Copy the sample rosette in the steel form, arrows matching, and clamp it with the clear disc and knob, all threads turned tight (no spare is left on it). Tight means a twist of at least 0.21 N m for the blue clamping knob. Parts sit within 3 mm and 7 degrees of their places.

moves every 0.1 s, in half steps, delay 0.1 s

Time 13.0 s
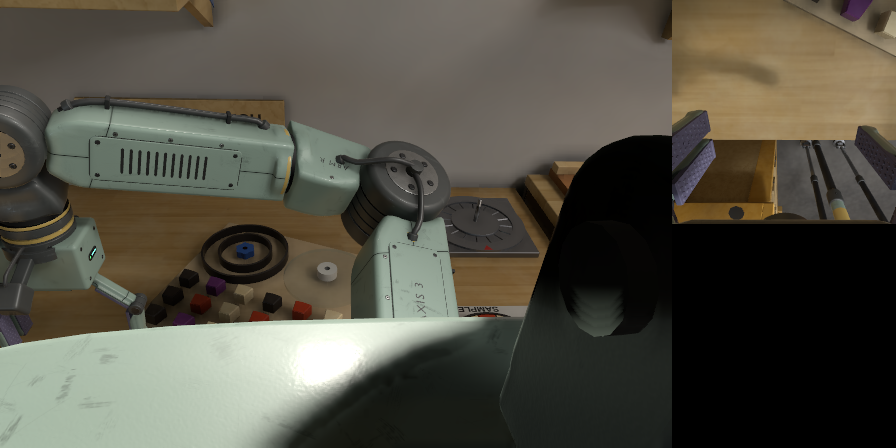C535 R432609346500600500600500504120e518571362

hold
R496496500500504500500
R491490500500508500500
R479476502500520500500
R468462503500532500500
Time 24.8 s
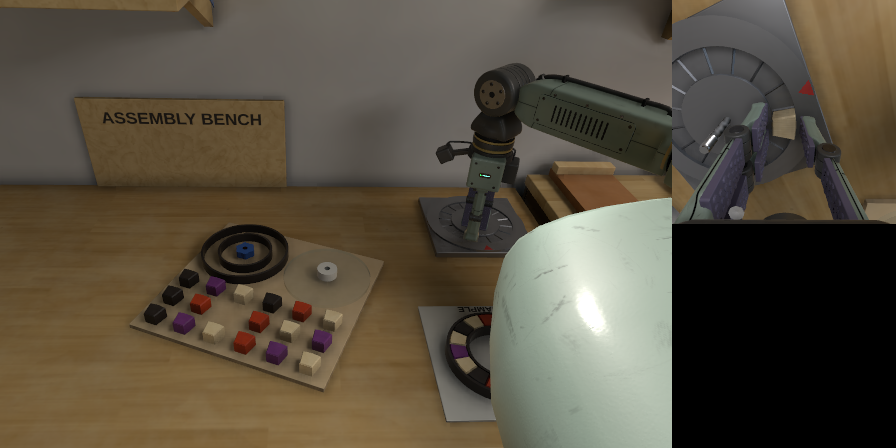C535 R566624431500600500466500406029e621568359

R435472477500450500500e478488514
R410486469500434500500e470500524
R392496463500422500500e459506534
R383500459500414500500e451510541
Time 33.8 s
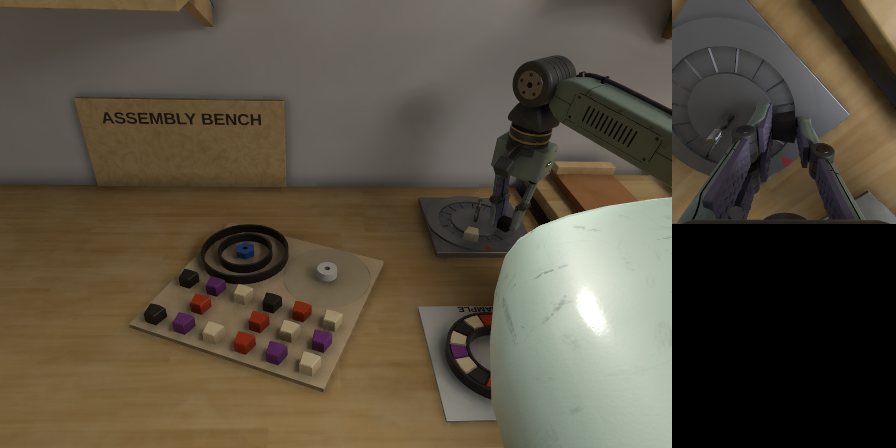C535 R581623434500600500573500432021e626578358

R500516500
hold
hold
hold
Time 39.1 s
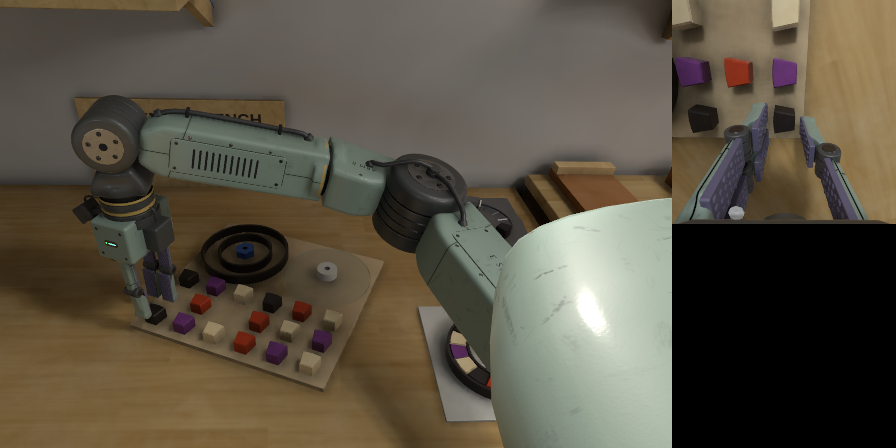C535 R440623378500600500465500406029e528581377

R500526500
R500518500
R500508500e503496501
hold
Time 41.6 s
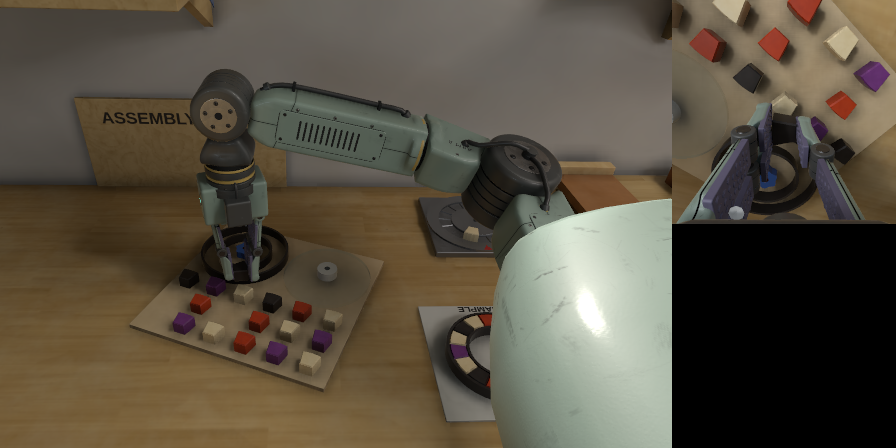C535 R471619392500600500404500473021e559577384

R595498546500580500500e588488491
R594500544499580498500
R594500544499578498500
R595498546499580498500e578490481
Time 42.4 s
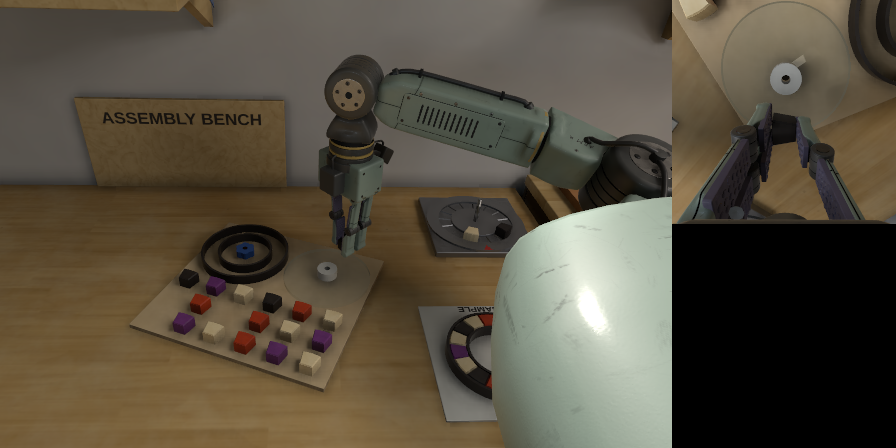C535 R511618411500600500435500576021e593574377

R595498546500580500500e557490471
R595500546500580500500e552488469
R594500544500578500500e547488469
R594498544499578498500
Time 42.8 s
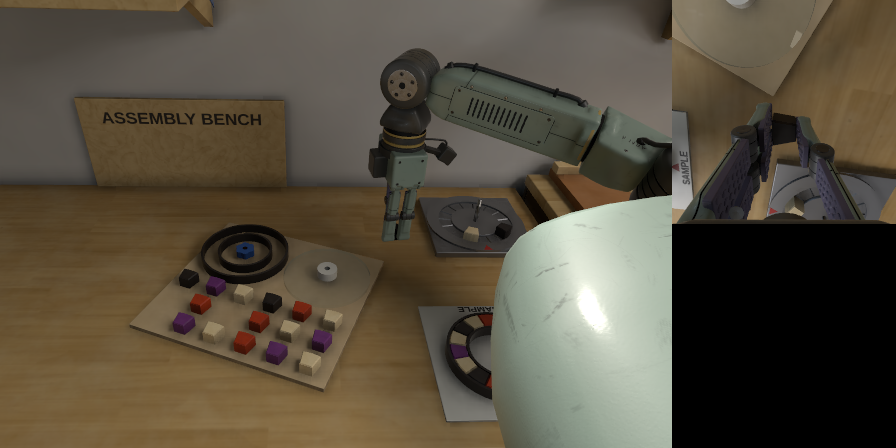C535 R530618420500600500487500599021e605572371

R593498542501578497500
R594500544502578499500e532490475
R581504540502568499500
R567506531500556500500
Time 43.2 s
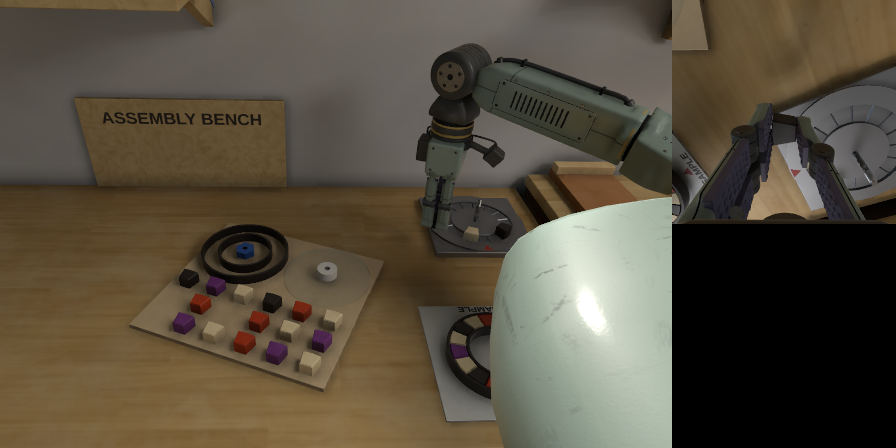C535 R550618429500600500542500591021e613570366

R545512522500538500500
R526514511500522500500
R509510504
hold
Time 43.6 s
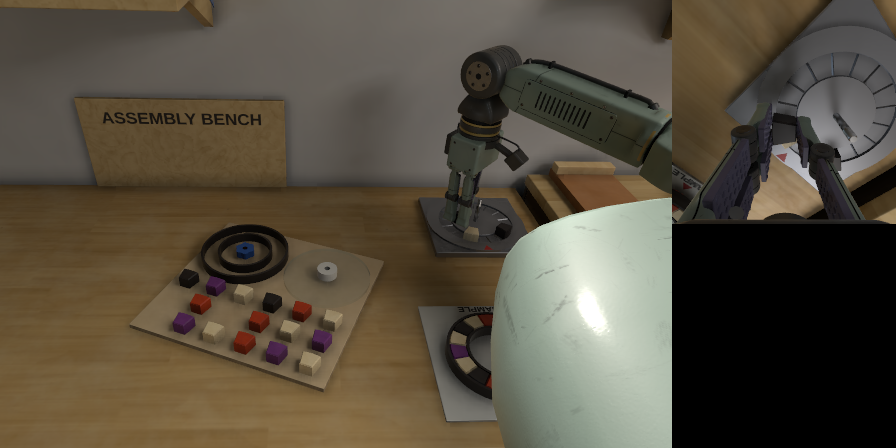C535 R560620434500600500567500574021e616571364

R500500500502500499500
hold
R500500500500500500500
hold
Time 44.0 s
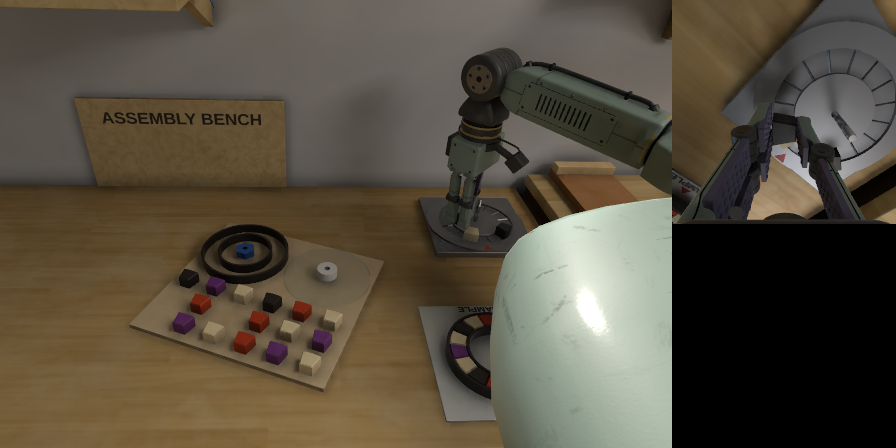C535 R561620434500600501568499573021e617571364

R498506501
R500512500
R500522500
R500530500e504508500
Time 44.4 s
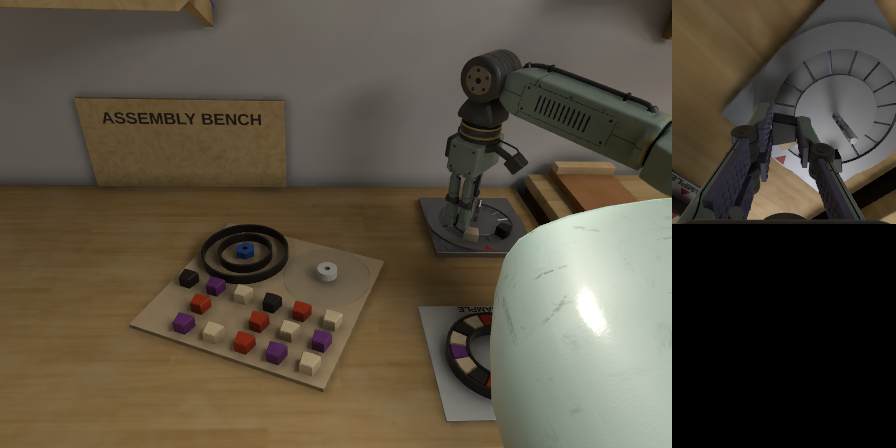C535 R561621434500600500568500573021e616571364

R500528500
R500518500
hold
hold
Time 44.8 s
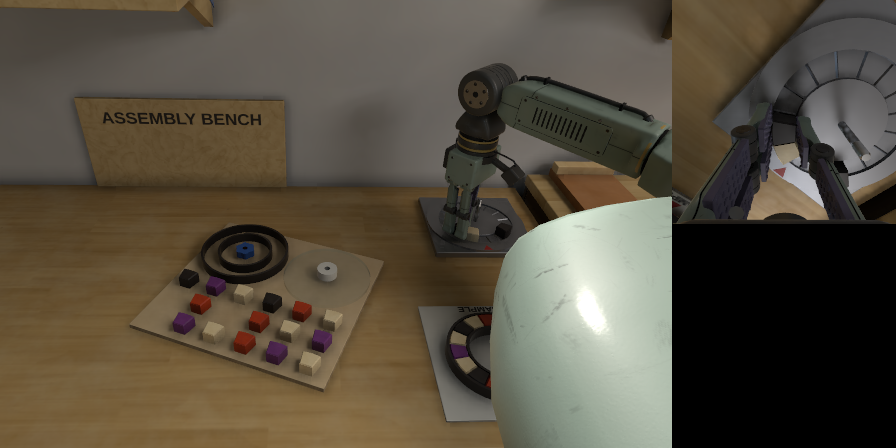C535 R561627434500600500568500573021e617573364

hold
R500500500500500500510
R500500500500500500508
hold
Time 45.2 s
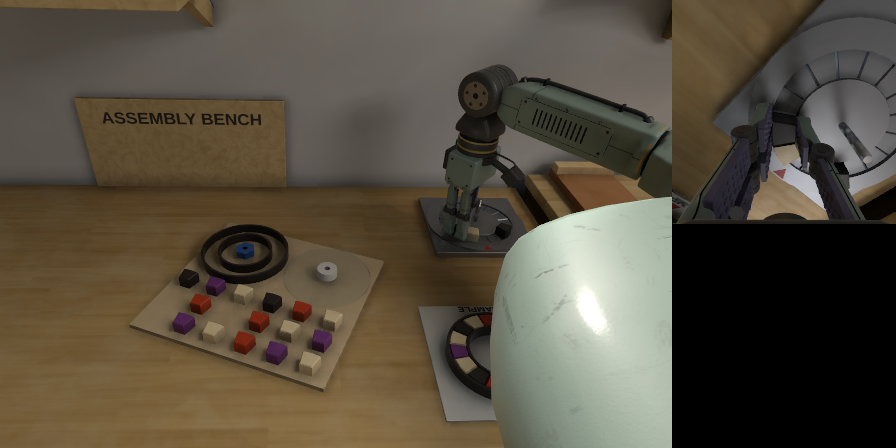C535 R561627434500600500568500573023e617573364

hold
R500494500
R500480500
R495468494500488500500
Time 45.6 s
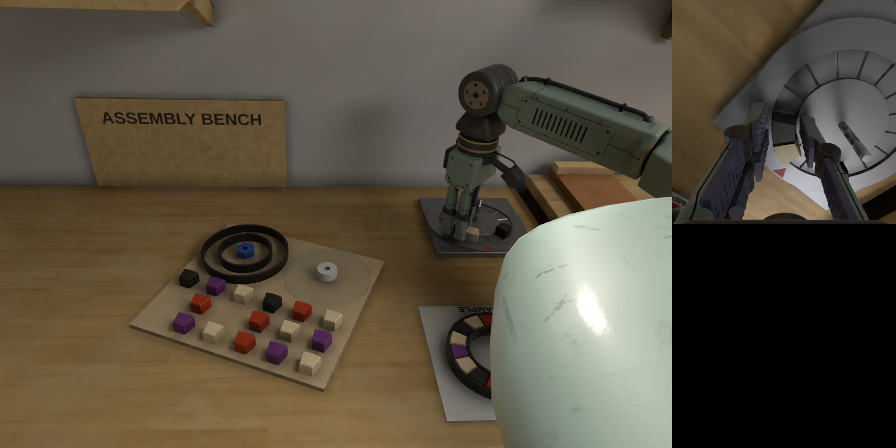C535 R561626434500600500568500573029e617573364

R484462481500468500500
R470466464500446500500e498486496
R454476445500426500500e504492494
R445490432500412500500e504500498
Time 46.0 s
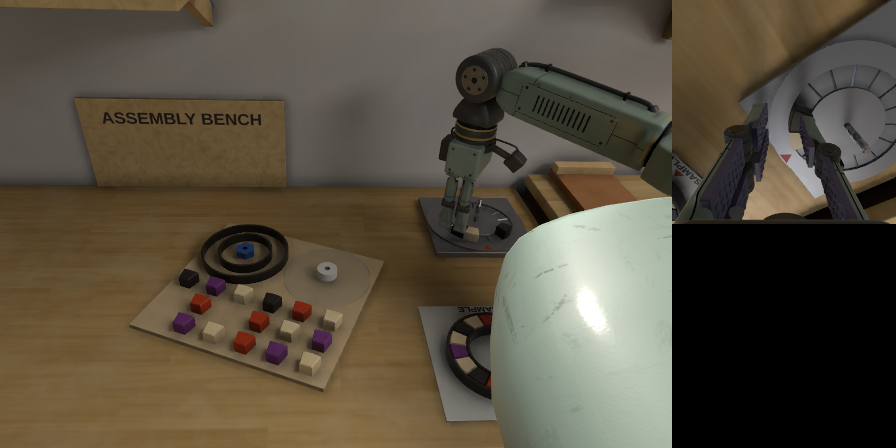C535 R556619429500600500546500589029e617571363

R440498427498406501500e502512504
R437500424498402501500e497514508
R434500424498402501500e494514510
R437500424500402500500e488516515
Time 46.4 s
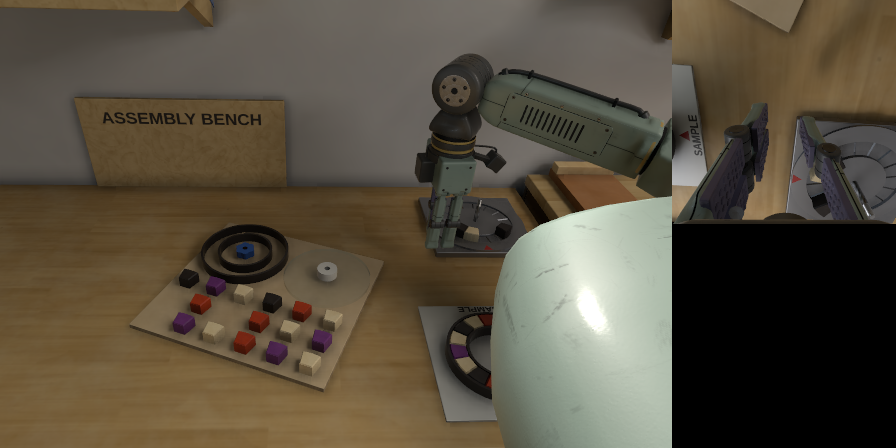C535 R544618414500600500481500598029e618572363

R437502424500402500500e483520520
R437500424498402501500e478518523
R437500424497402499500e471516526
R437500424497402499500e465492520
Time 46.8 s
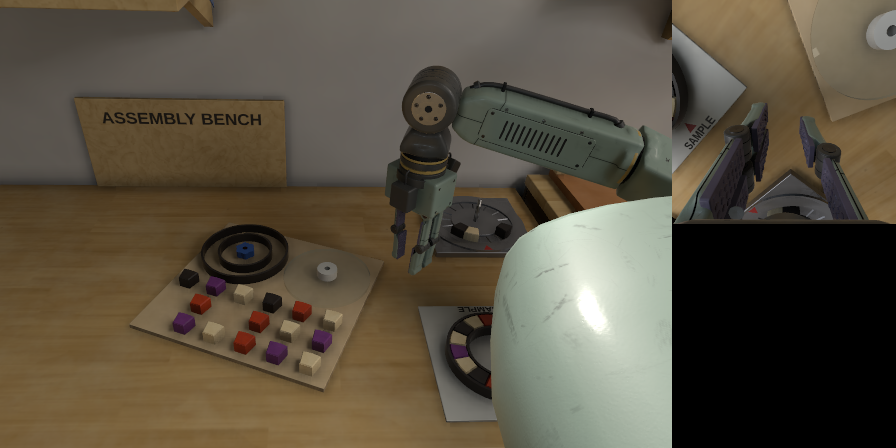C535 R531618398500600500422500563029e615575367

R439500428498406501500e463482516
R440500425498404501500e462496522
R436500423498402501500e451512532
R437500424498402501500e444520535
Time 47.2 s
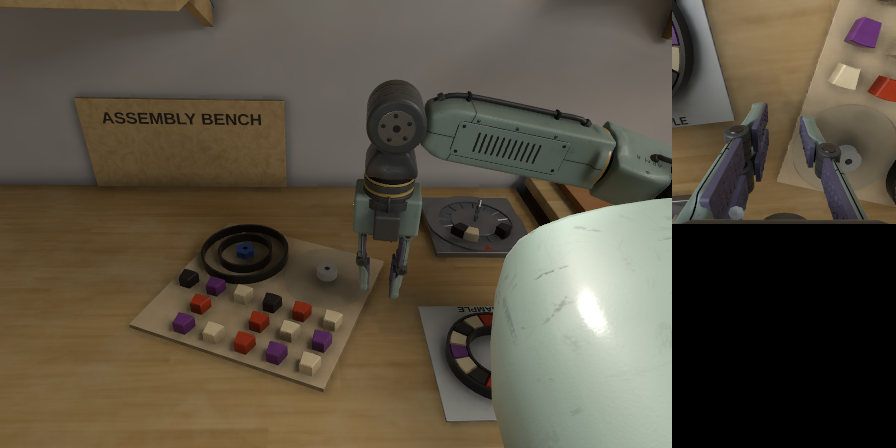C535 R518618383501600500400501499029e607574371

R438500426498404501500e442500527
R440502427498406501500e440482519
R441502429500408500500e437490521
R445504436499416503500e433508523
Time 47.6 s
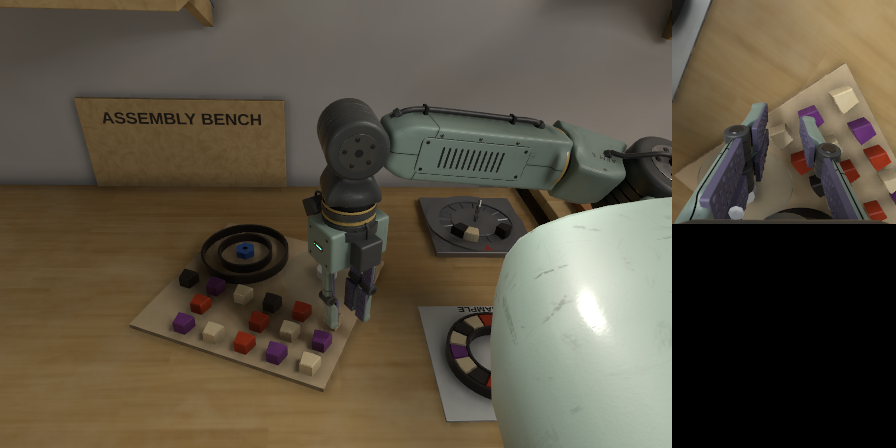C535 R505618368501600500423501436029e595574377

R454506445498428501500e439516522
R468510463498448501500
R481514476500468500500
R490514489500484500500
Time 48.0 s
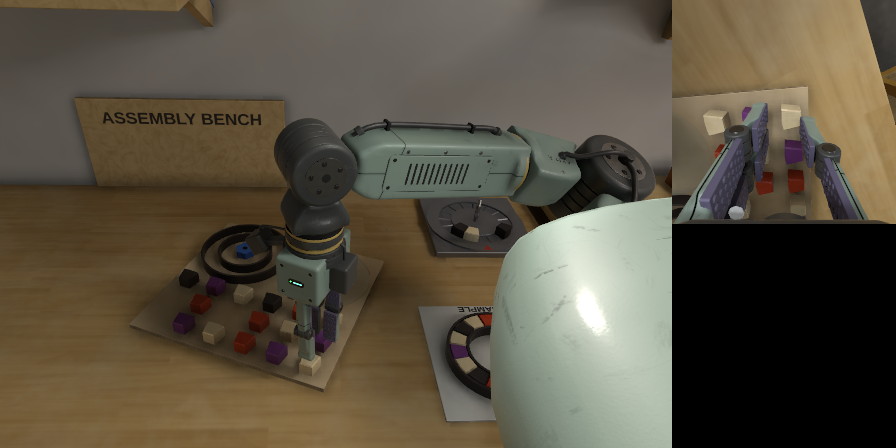C535 R497620358501600500459500409029e583576381

hold
hold
hold
R502504499
R502512499
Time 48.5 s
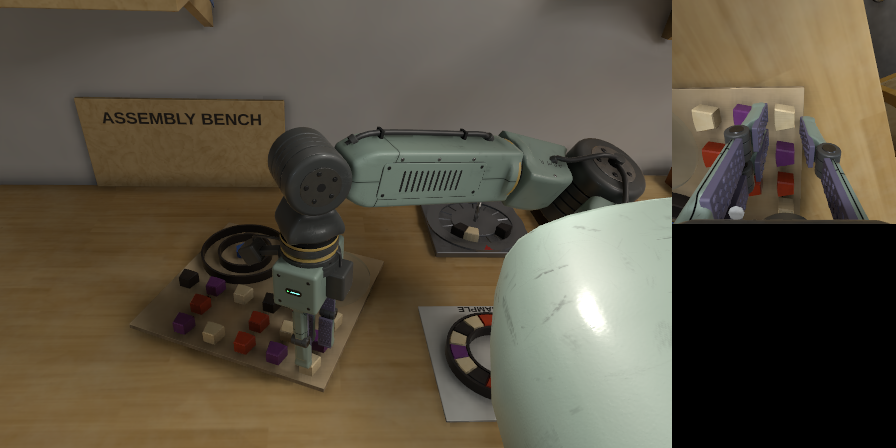C535 R496621357501600500464500407029e581577382

R500522500
R500528500
R500526500
R500518500
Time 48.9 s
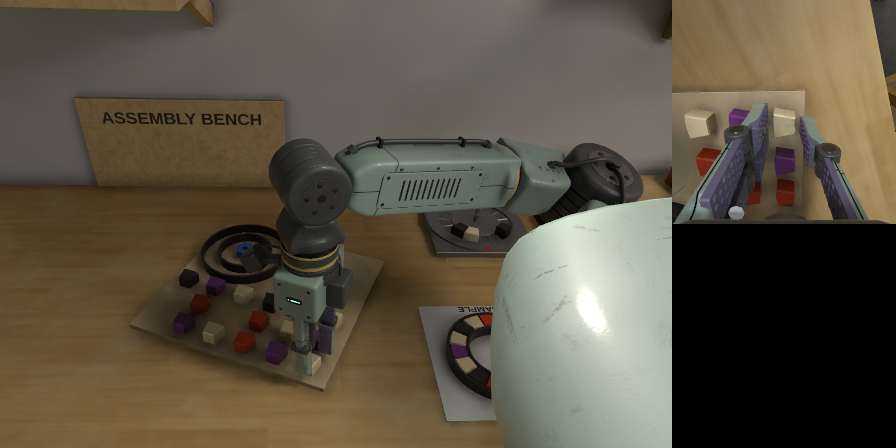C535 R496625357501600500463500407029e581579382

hold
R500502500
hold
hold
R500500500499502503489
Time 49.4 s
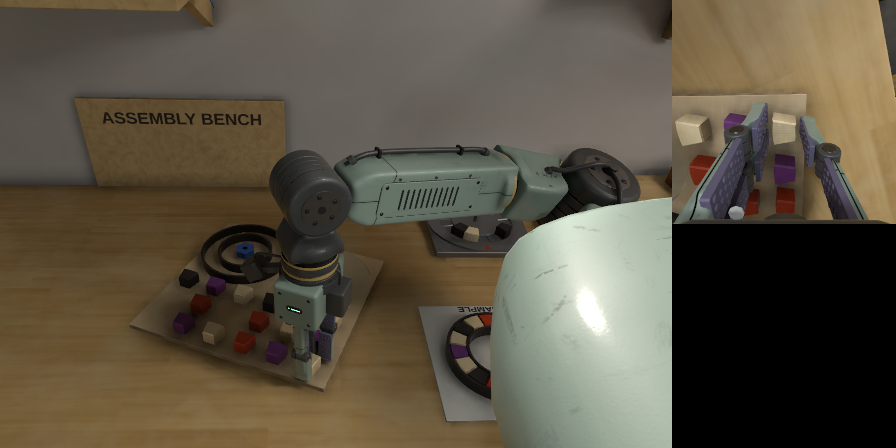C535 R496628357501600500463500407029e581581383

Re505496497
R500500500500500500500
hold
R500492500500500500495
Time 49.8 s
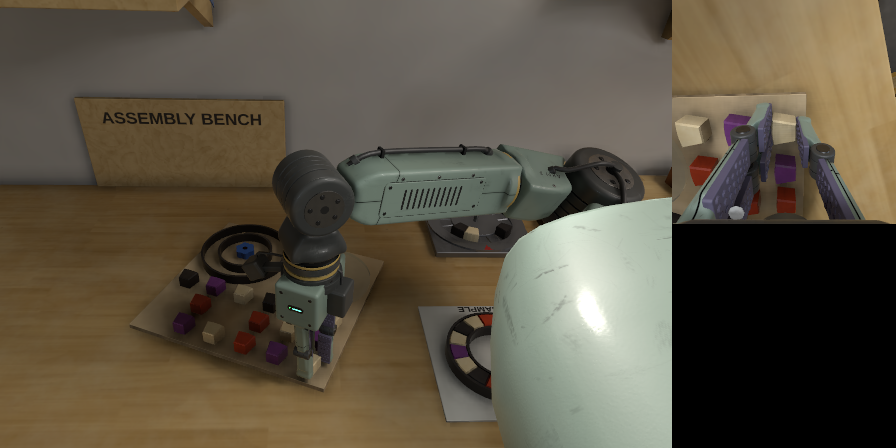C535 R496628357500600500463500407022e582580382

R500480500
R506468508500512500500
R514460520500532500500
R528464537500556500500e540468482
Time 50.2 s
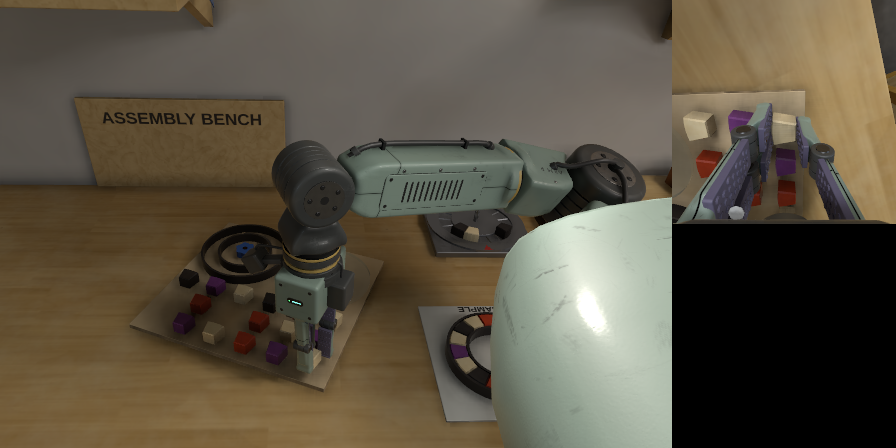C535 R497624357500600500460500408021e582579382

R542476555499578498500e557466475
R549490565499592498500e566472471
R551496570500596500500e565478469
R552500572502596499500e560476467
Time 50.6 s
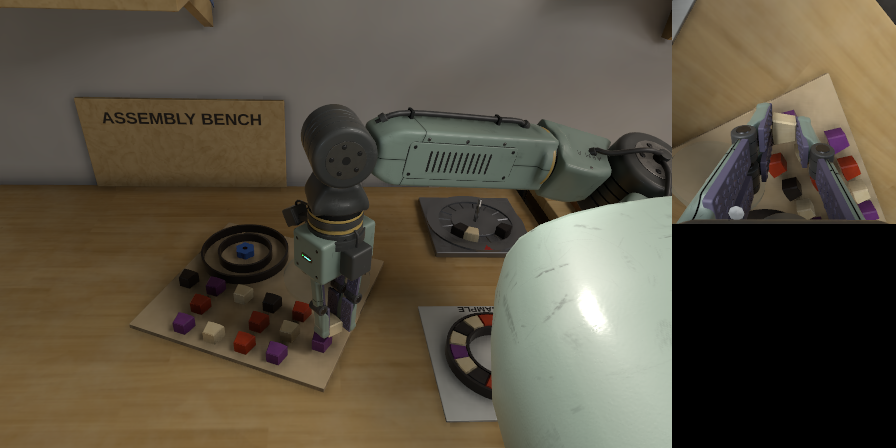C535 R504619367500600499421500439021e592573378

R552498572502594499500e553478468
R554500571502596499500e548478467
R554500571500598500500e544476467
R552500568500596500500e534476469
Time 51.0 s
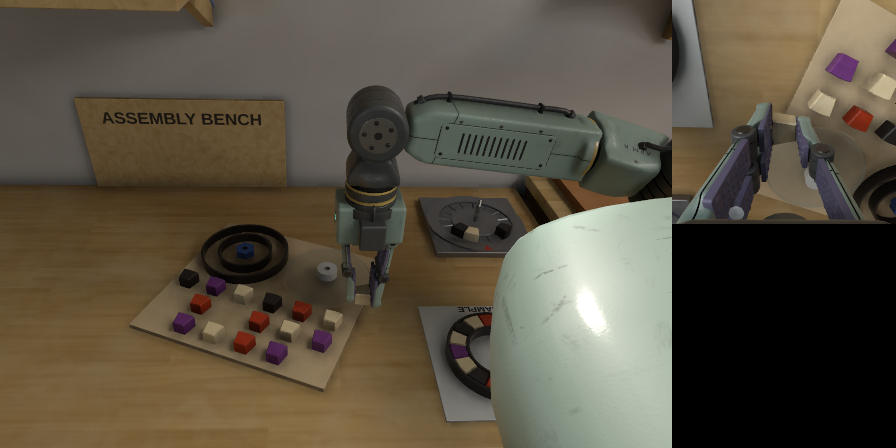C535 R515618382500600500400500503021e604569371

R551498569502594499500e530494480
R551498569502594499500e524512490
R552500572500594500500e521506489
R551500570499596498500e517492485
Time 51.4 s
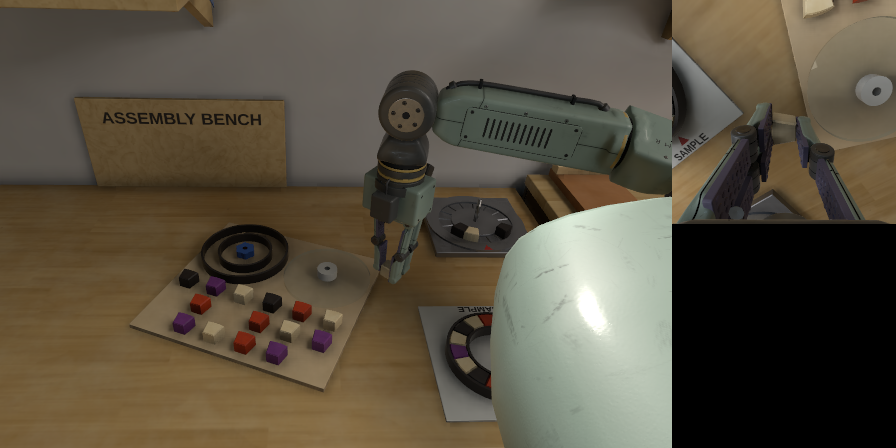C535 R526618396500600500424500565021e611567366

R553498569501594497500e511484486
R551498569502594499500e511506495
R551500570502594499500e510510497
R551500569502594499500e504502498
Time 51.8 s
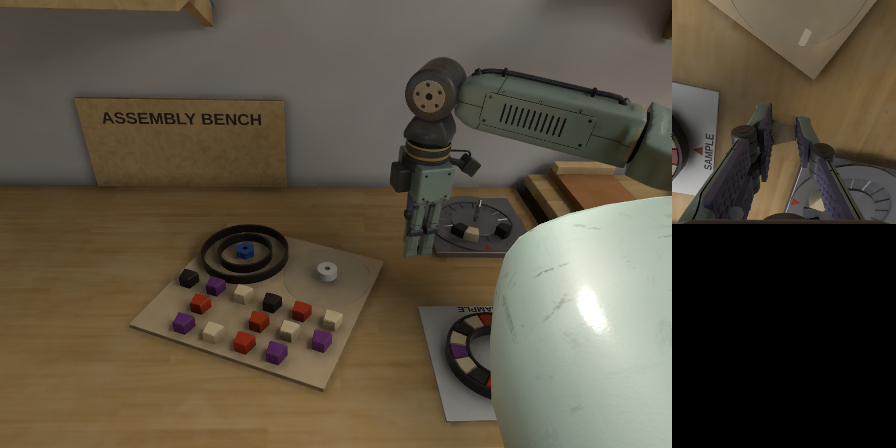C535 R537618411500600499482501598021e613567364

R554498571501598497500e498488496
R553500569500596500500e495488498
R551502570500596500500e491488500
R549502565502590499500e488492504
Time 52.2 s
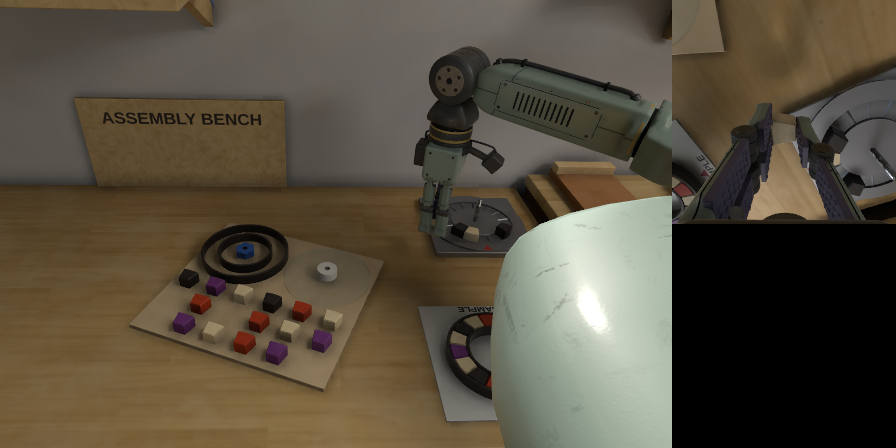C535 R548618425500600499548501588021e613566364

R542502557502578499500
R531508543502558499500e495516512
R521512528502538499500e499524512
R509512513502518499500e502520508
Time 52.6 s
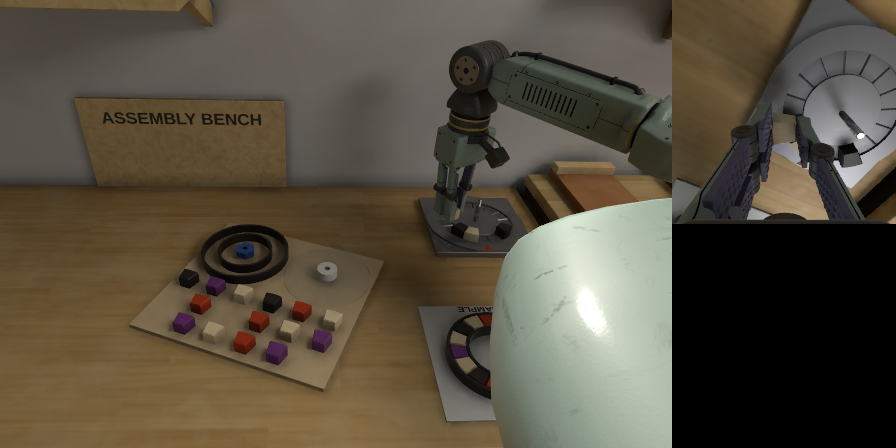C535 R557619437499600499587501549021e611567366

hold
hold
R499500498500500500500
R500500500
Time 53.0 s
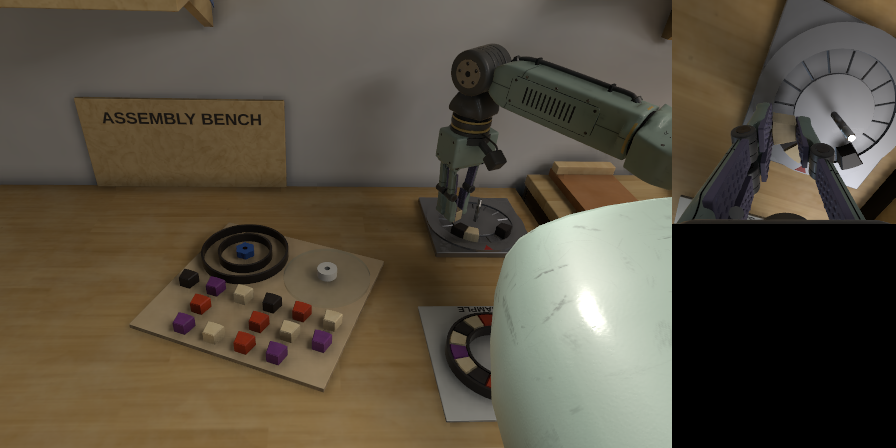C535 R558620439500600500591500542021e612569367

R500504500
R500508500
R500518500500502500500
R500526500
R500528500
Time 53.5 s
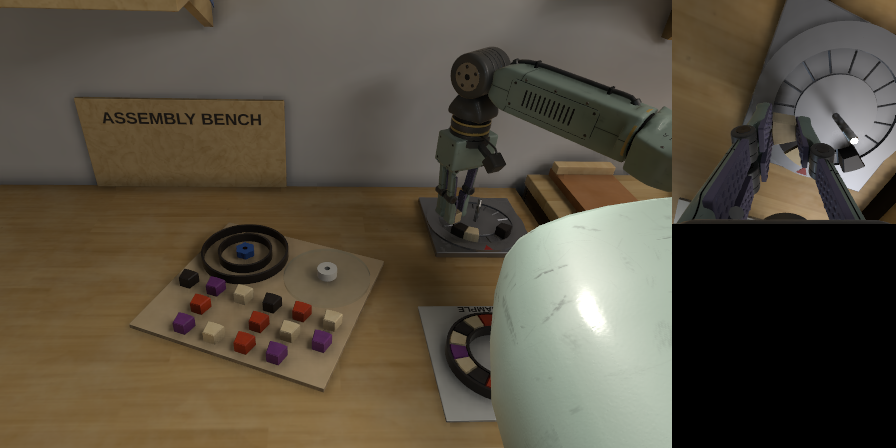C535 R558622439500600500591500541021e612570367

R500526500
R500514500
hold
hold
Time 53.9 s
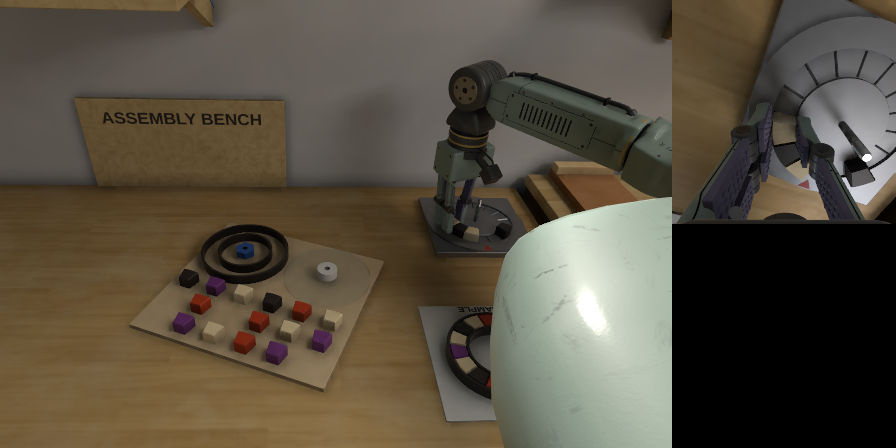C535 R558627439500600500591500541021e613572367

R500502500498500501510
R500502500497500499508
hold
hold
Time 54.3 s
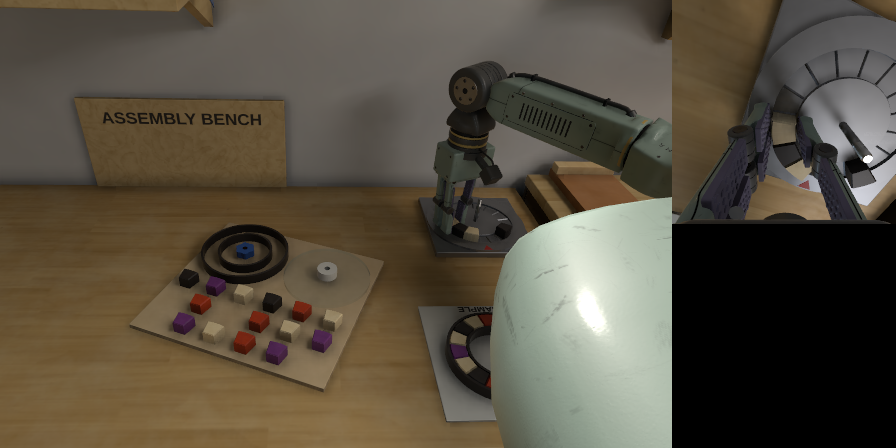C535 R558627439500600499591501541029e612573367

R500492500
R500480500
R495468494501486502500e497482495
R483462484501466502500e497480495
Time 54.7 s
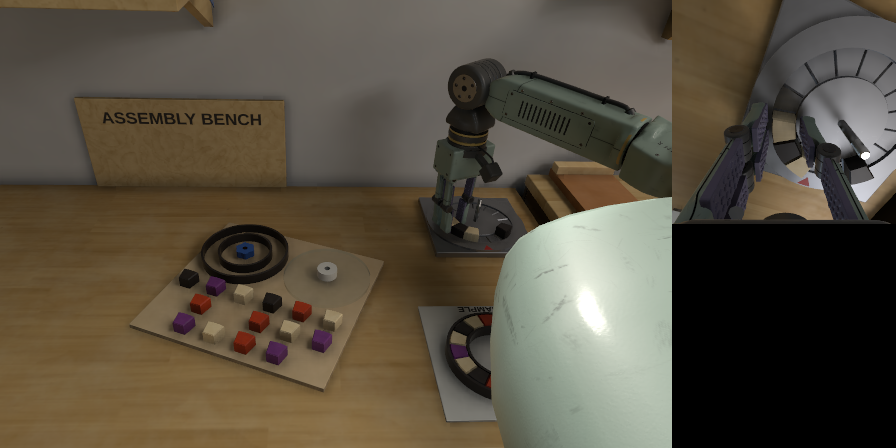C535 R558625439500600499591500541029e612572367

R468468469500442500500e498486496
R453480457500422500500e500498500
R446492447500410500500e501506502
R440496443500402500500e499508503
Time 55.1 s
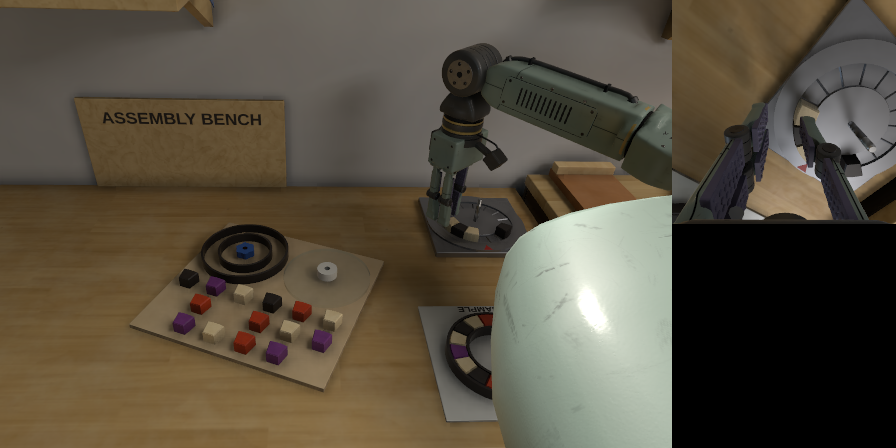C535 R552619433500600500571500571029e612569367

R439498441500402500500e495512507
R438500440498402501500e492514511
R438500440498402501500e488514513
R439500441498404501500e485514514
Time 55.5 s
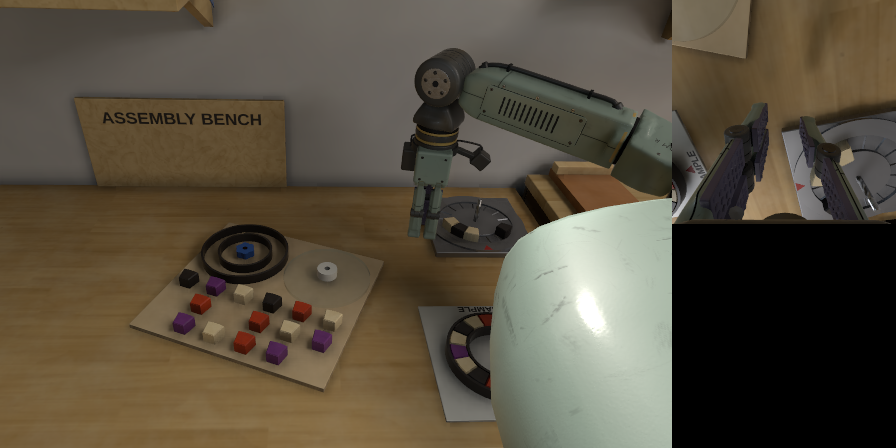C535 R539618421500600500509500600029e611571368

R439500441500402500500e480520519
R439500441500402500500e477520521
R439500441498400501500e471516522
R439500441498402501500e464514523
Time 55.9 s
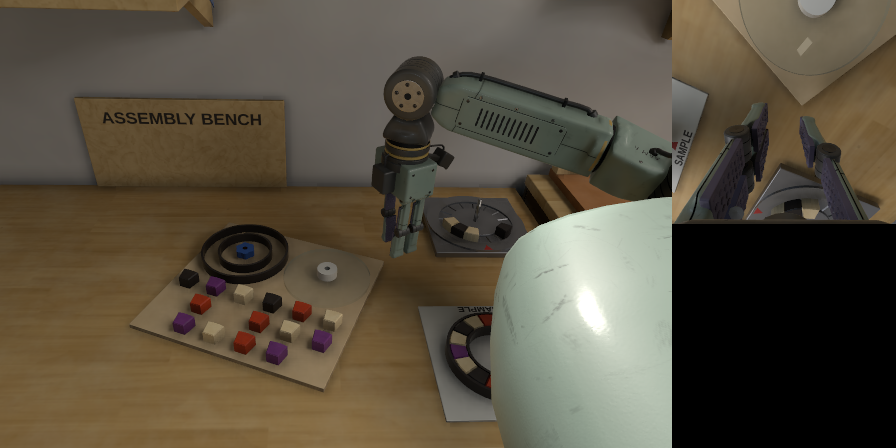C535 R527618409500600500443500582029e607575371

R440500443498404501500e465506520
R439500441500404500500e464486514
R438500440500402500500e460486514
R441500441498402501500e455502518
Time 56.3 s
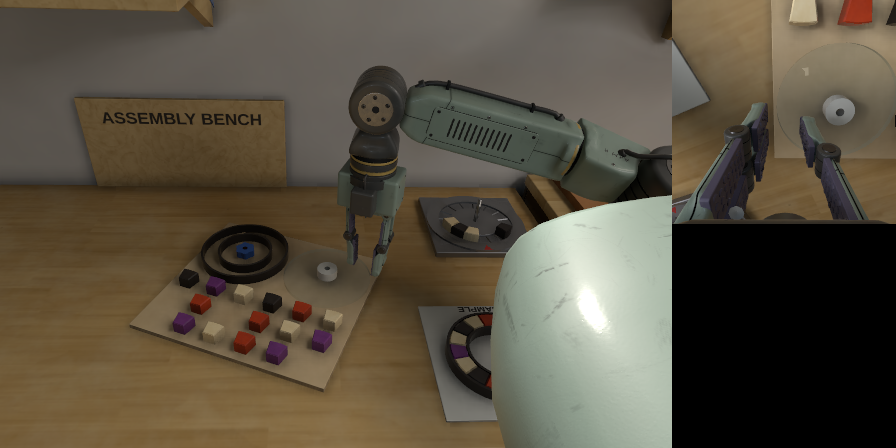C535 R514618397500600500404500526029e600575375

R439500441498400501500e449518524
R440500443498402501500e446516523
R440500443500404500500e448488513
R440500443499406503500e449486510
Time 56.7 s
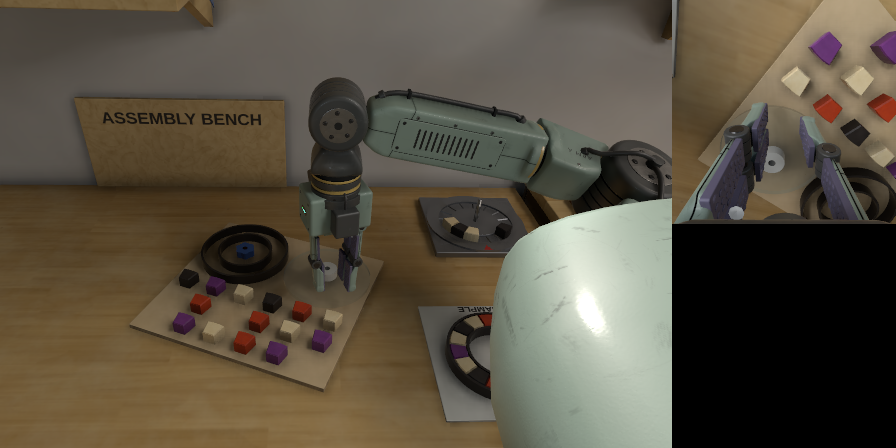C535 R502618385500600500409500458029e589576380

R446504447499414503500e448502513
R454508454498424501500e449518515
R468510467500444500500e461516511
R481514480500466500500e479514506
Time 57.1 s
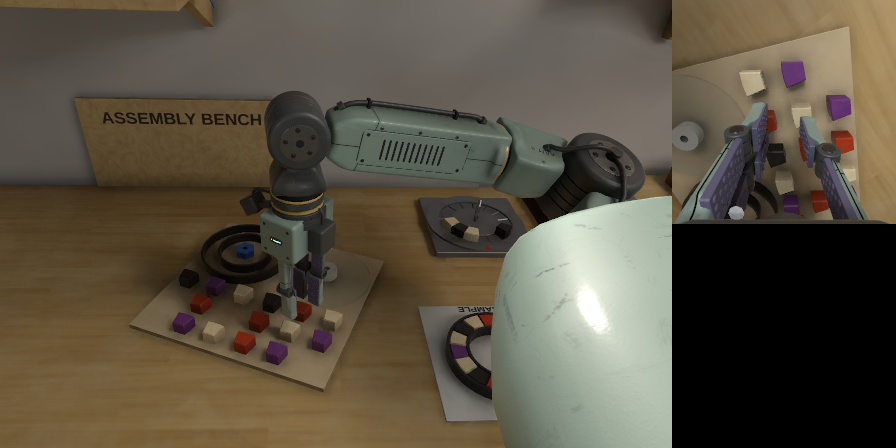C535 R490619374500600500450500413029e579576382

R491512491500484500500
hold
hold
hold
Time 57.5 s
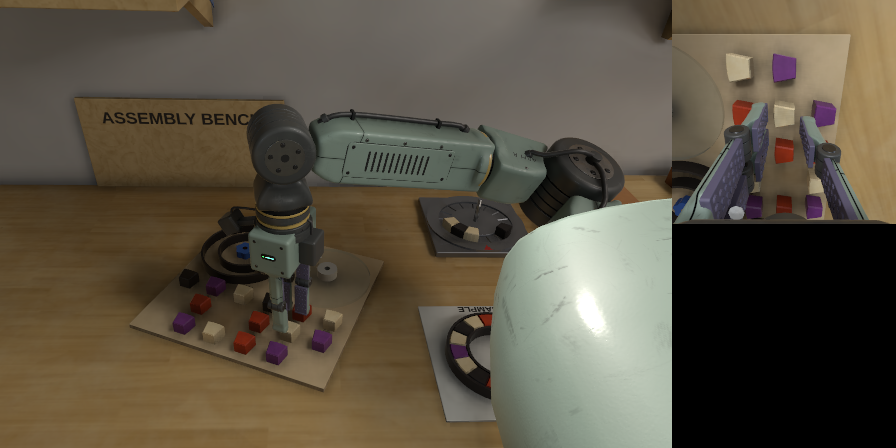C535 R488621371500600500465500406029e575578383

R500506500
R500512500
R500522500
R501528502
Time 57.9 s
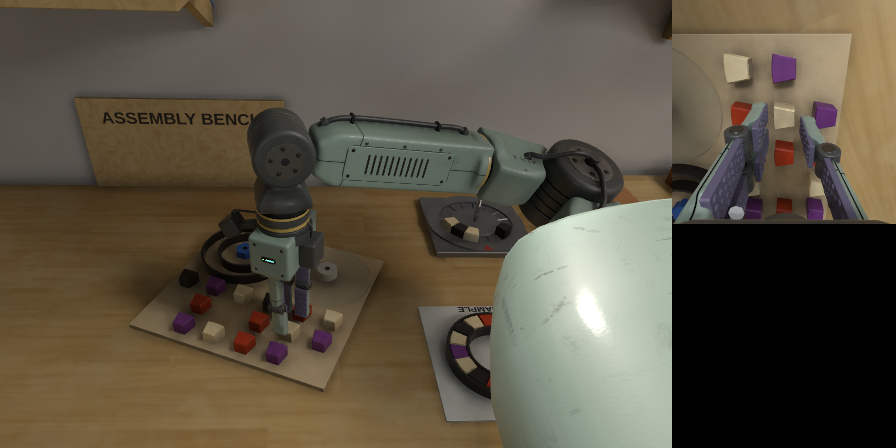C535 R488623371500600500465500406029e575578383

R500526500
R500518500
R500508500
hold
